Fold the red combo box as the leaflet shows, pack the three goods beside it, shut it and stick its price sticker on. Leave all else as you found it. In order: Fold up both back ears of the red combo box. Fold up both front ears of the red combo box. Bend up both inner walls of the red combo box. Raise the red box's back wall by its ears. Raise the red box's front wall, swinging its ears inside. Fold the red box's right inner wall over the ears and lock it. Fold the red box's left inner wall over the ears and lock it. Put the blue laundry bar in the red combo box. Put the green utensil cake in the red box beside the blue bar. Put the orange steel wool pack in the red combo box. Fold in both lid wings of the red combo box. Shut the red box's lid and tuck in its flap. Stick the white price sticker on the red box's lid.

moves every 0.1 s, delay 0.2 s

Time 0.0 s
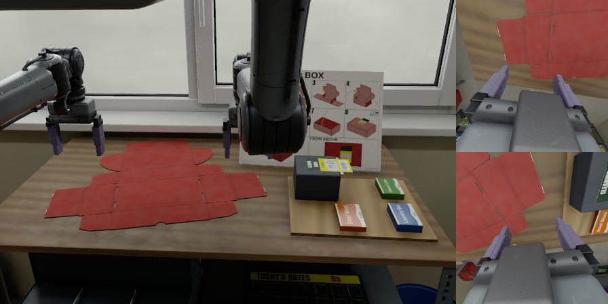C524 R513608489500600500600500493094e517552398 L410602482500600500600500493094e394554393

hold
L501500500
L506499502502501499500
L514496505504503499500
L523494508506504498500
L533491510509506496500
L541489510511508495500
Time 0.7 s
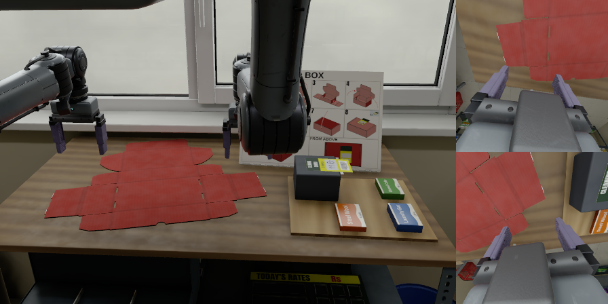C524 R513608488500600500600500493094e517552398 L412601484499600503600501491094e393554395

L547487509513509494500
L552486506514510493500
L556485502513512492500e510493530
L556487497513514491500e510490533
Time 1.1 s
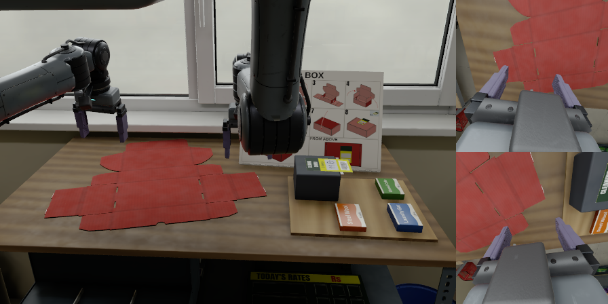C524 R513608489500600500600500493094e517552398 L424596498496598521598508481094e390553404

L553490491511516491500e509488535
L547497486509517492500e510485536
L539504483507517493500e508482537
L526512483504516495500e507479537
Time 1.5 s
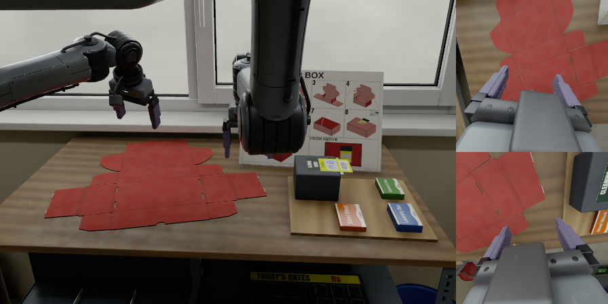C524 R513608489500600500600500493094e517552398 L444591511501590543592516463094e385548419

L513516486499511496500e505479535
L503517491493504496500e503479531
L494519494489500498500e502479529
L484521497487497501500e501477527
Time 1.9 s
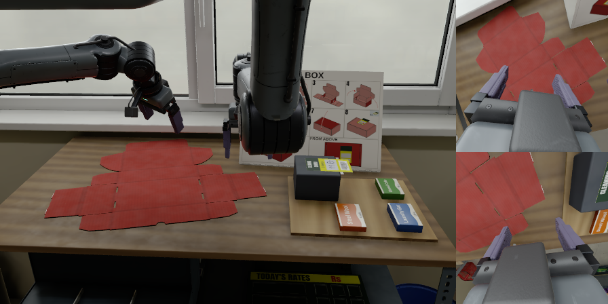C524 R513608489500600500600500493094e517552398 L459595513514585550582519446094e379539435

L474522502486494504500e500477526
L466522506486492507500e499476524
L460520510487490509500e498477522
L457516514488488511500e498477520
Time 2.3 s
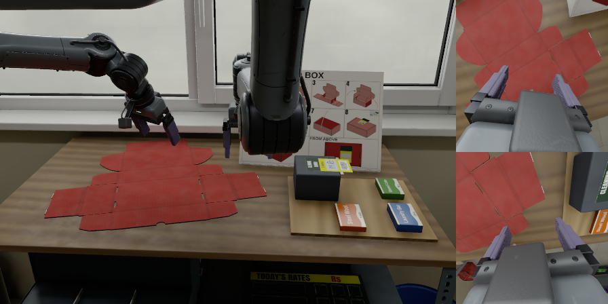C524 R513608489500600500600500493094e517552398 L454604509520590538586503449094e372529445

L455513516489486512500e498479517
L455509516491486512500e498480515
L457506515492486512500e498482513
L462503514494487511500e498485510
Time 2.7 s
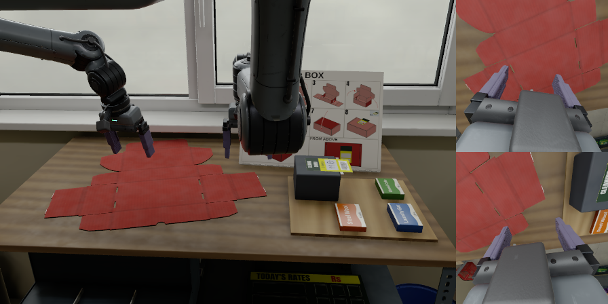C524 R513608489500600500600500493094e517552398 L435612503513597520594494466094e366520451

L468501513496488509500e498488508
L474500510497490507500e499491506
L481499507498493506500e499493504
L490499504499496503500e501496502
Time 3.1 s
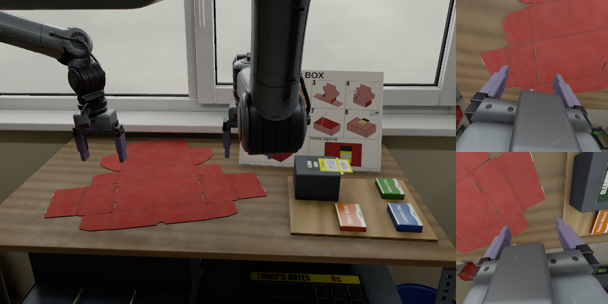C524 R513608489500600500600500493094e517552398 L418613498503600505599497486094e362513454

L497500501
hold
hold
hold
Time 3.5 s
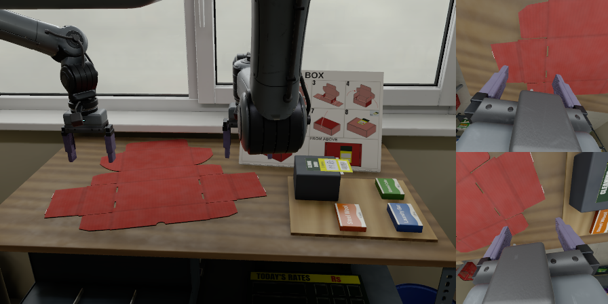C524 R513608489500600500600500493094e517552398 L412613496500600501600500493094e360511455

R500500501
R502498505501500498500
R505495512503500495500
R509491521505499493500
R510487530507498490500
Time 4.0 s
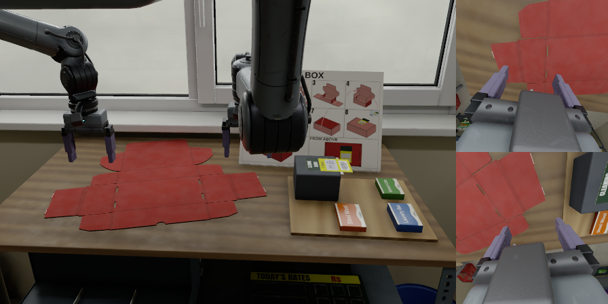C524 R513608490501600502600499493094e518552398 L412613496500600500600500493094e361511455

R510484538510498488500e518497503
R508480545513498488500e522496504
R504477549515496488500e525494504
R496476553517495489500e527492504
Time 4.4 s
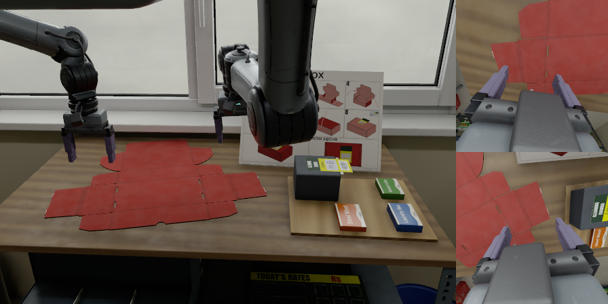C524 R508601505507597522600494495094e522551403 L412613496500600500600500493094e360511455

R487478552519493492500e529490504
R478482548519491496500e531488503
R469488540517489501500e532485502
R462497528514488506500e532484501
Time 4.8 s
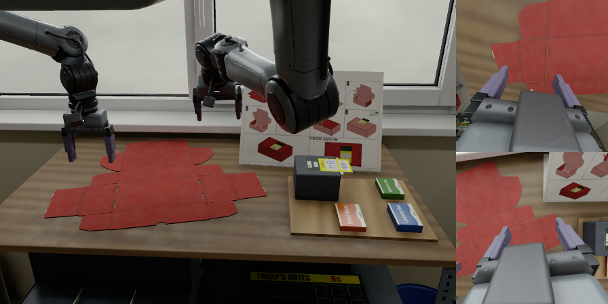C524 R492591521501587550600498502094e531547412 L412613496500600501600500493094e360511455

R459507514510488510500e533482500
R460517498504489513500e533480499
R465525482497491516500e532478500
R475531467490493516500e531476501
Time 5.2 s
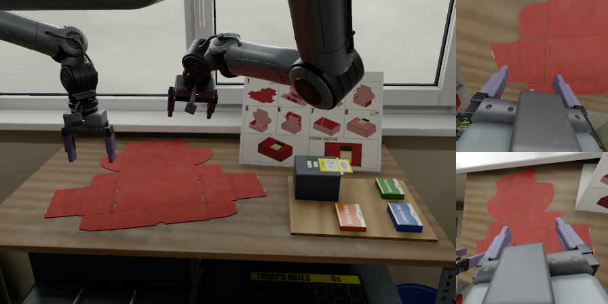C524 R472592520476579556597515519094e542540422 L412613496500600500600500493094e360511455

R488533455485496514500e530474503
R504532447480500510500e528472505
R519528444477504506500e524472507
R531521446477507502500e521473508
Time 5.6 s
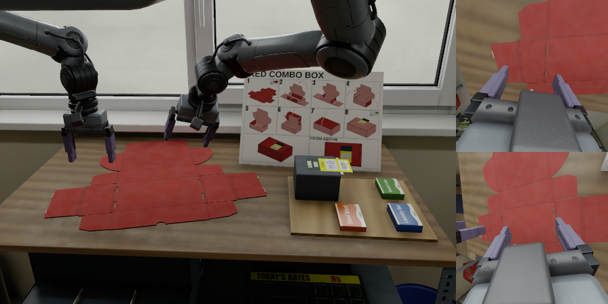C524 R475605502466589532594528521094e553530430 L412613496500600500600500493094e360511455

R537514449479508499500e518474508
R539508455482509497500e514477507
R535503463485508496500e511481507
R529500471488507496500e508486506
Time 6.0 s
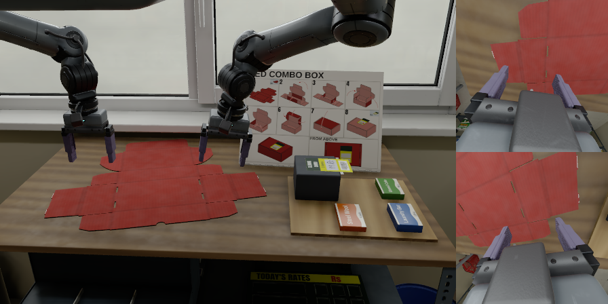C524 R499613492485598509599515504094e559518437 L412613496500600501600500493094e360511455

R521498480491505496500e505490505
R513498488495503497500e502494504
R505499496498501499500
hold
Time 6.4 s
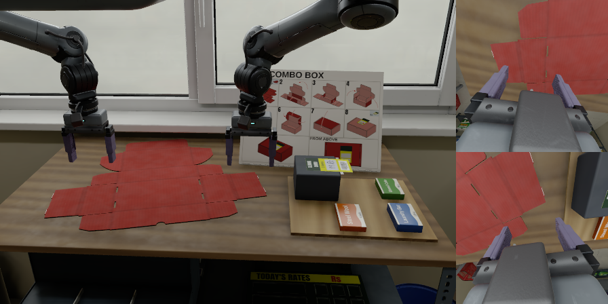C524 R515613489499600501600501494094e561511441 L412613496500600500600500493094e360511455

hold
hold
R500500500
B507497508
B520491522
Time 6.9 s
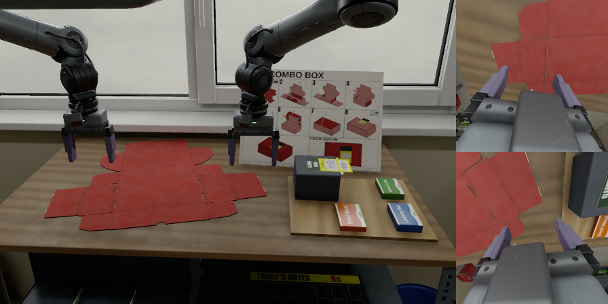C524 R516613489500600500600500493094e561511441 L412613496500600500600500493094e361511455

L502499502500500500500 B533485537
B543481547
B548479552
B546480550
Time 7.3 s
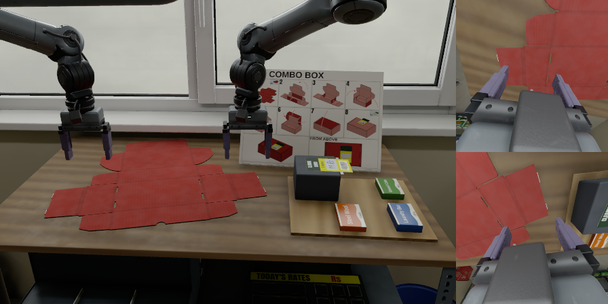C524 R512613504500600500600500501094e561511455 L408613502500600500600500501094e360511457

B538483542
B526488529
B512494514
hold
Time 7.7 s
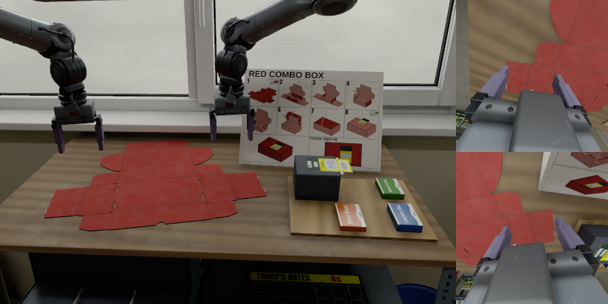C524 R502613530500600500599500516094e557511490 L399613513500600500599500516094e358511461

hold
hold
L501499501
hold
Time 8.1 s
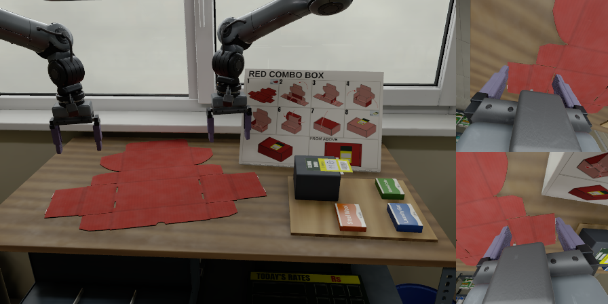C524 R501613531500600500599500517094e556511495 L398613513500600500599500517094e358511461

hold
hold
E487500
E460500
E425500
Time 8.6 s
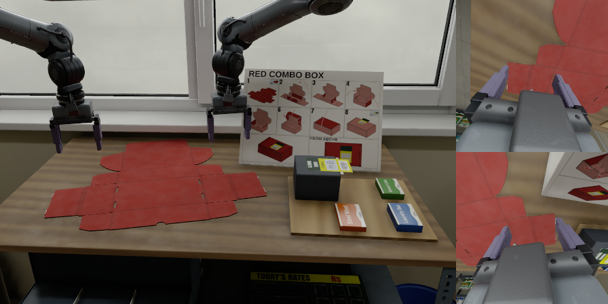C524 R501613531500600500599500517094e556511495 L398613513500600500599500517094e358511461

E395500
E378500
E376500
E391500
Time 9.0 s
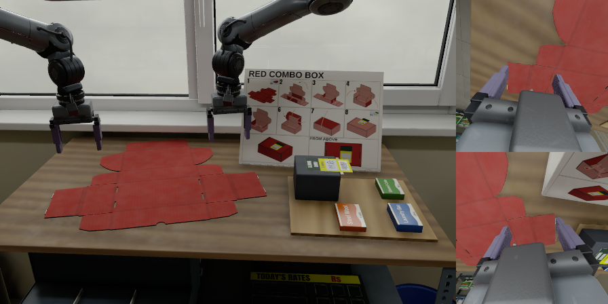C524 R501613531500600500599500517094e556511495 L398613513500600500599500517094e358511461

E420500
hold
hold
hold
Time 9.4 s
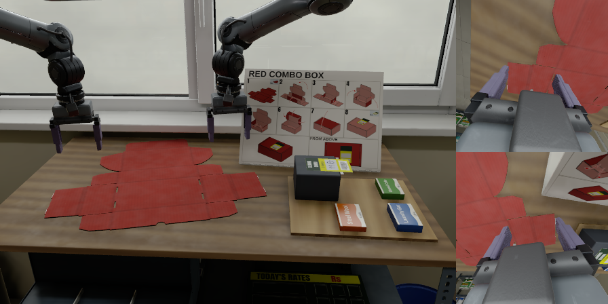C524 R501613531500600500599500517094e556511495 L398613513500600500599500517094e358511461

hold
hold
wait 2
R500505501500500500460 L500505500500500500460
R499510501500500500460 L500510501500500500460
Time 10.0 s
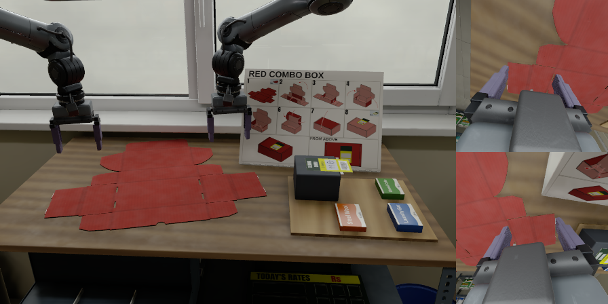C524 R501613531500600500599500517094e556511495 L398613513500600500599500517094e358511461

R498516501500500500460 L500516502500500500460
R498521503 L500521503500500500460
R498525504500500500460 L499525503500500500460
R497527503500499500460 L500527503500500500460
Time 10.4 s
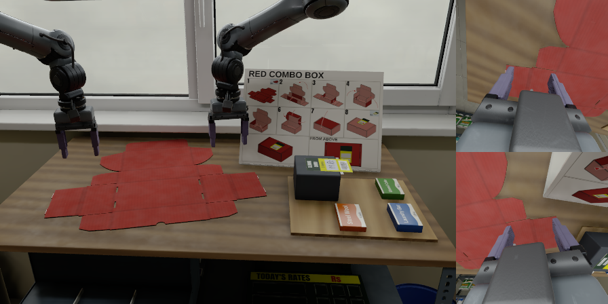C524 R500619532500600500599500517075e554513495 L398619514500600500599500517066e360513462

R497527503500499500460 L500527503500500500460
R498525504500500500460 L499525503500499500460
R498521503500500500460 L499520502501499500470
R498516502501500500460 L500516502
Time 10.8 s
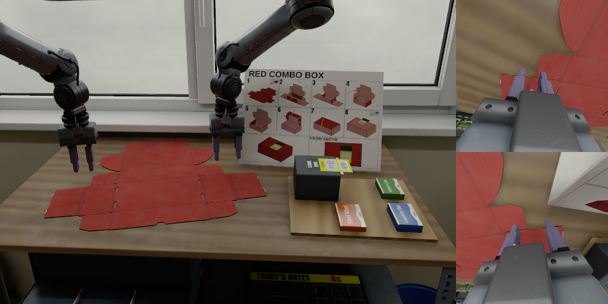C524 R499631533500600499598500518054e546518494 L398631515500600499599500517023e367518463

R499512501501500500467 L500513501
R500510500 L501511500
R500508500 L500508500
R500505500 L500505500
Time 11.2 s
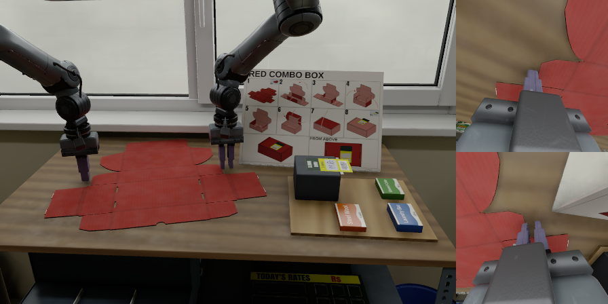C524 R499638534500600500598500518012e539521493 L398638516500600500598500518000e373521463

R500503500 L499503500
R500502501 L500502500
R500503500 L500503500
hold
hold
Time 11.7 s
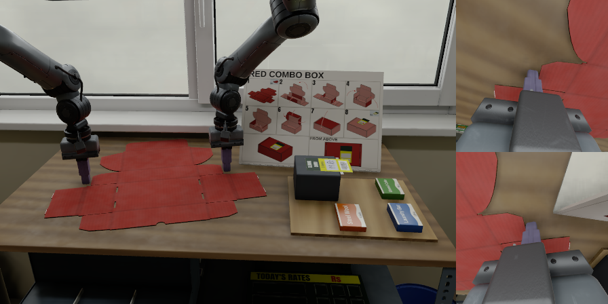C524 R499639534500600500598500518000e538522492 L398639516500600500598500518000e375522463

R497502500 L502502500500500500500
R495501499 L505501501
R492501499 L508501501
R491500499 L510500501
R493498499 L505498499
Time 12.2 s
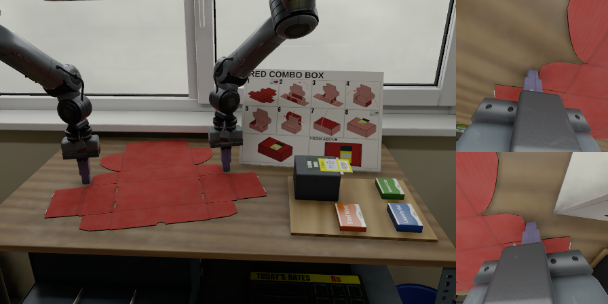C524 R498639534501600500598499518000e537522492 L399639516500600500598500518000e375522464

R493494499 L505494500
R493490499 L506489501
R493487500e507492505 L507486502e492492503
R491485499 L509485502
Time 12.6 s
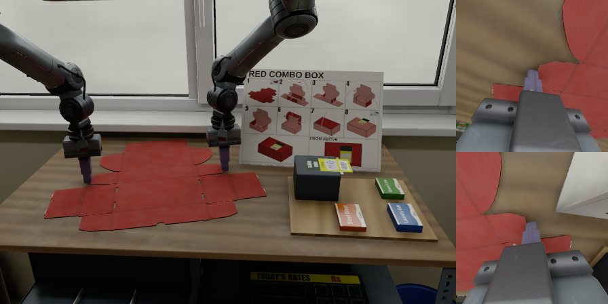C524 R497638533502600500598498518000e537522492 L399638516499600500598501518000e375522464

R489484499 L510484502
R488485498 L512485502
R488488498 L512487502
R495494499 L505494501
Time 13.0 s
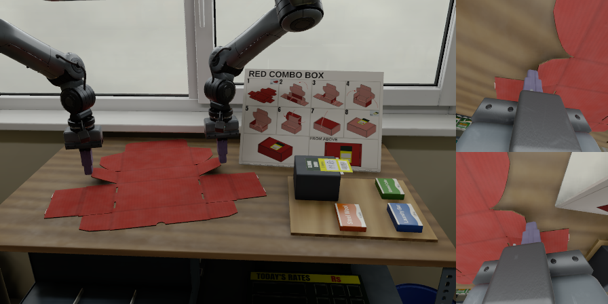C524 R495631533502600500598498518000e540519494 L401631517499600500598501518000e371519465

R504502500 L496502499
R510514501 L490514498
R512523501 L488523498
R507523500 L493523499
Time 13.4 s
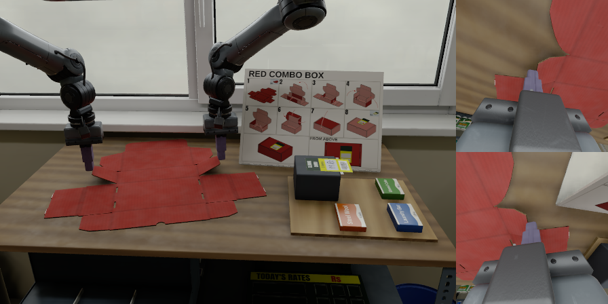C524 R495630533500600500598500518000e542518494 L401630517500600500598500518000e370518464

R501516501 L498517500
R496508500 L504508501
R493501499 L507500502
R493493499500500502500 L507493502500500499500
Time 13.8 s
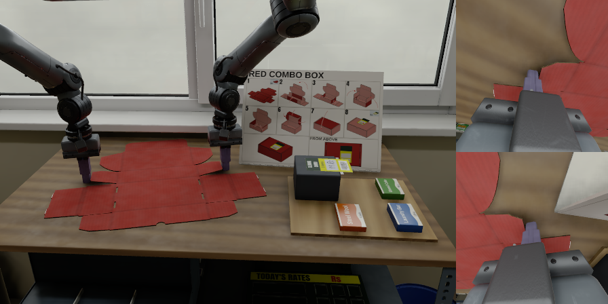C524 R497639534500600500598500518000e538522492 L399639516500600500598500518000e374522464

R491486499499500505500 L509486502501500496500
R488481499499500506500 L513482502501500494500
R484480498499500507500 L516480502501500493500
R479480497499500508500 L521480503501500492500e489492500
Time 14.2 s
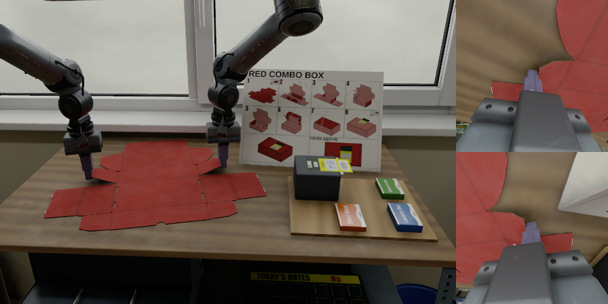C524 R495635533496600499598504517000e540521493 L401635517503600501598497518000e373521464

R475482496499500507500 L525482504501500492500
R472486496499500507500e500497503 L528487504501500492500
R472491495499500507500e497498502 L527491503501500493500
R475497496499500506500 L526496503501500494500
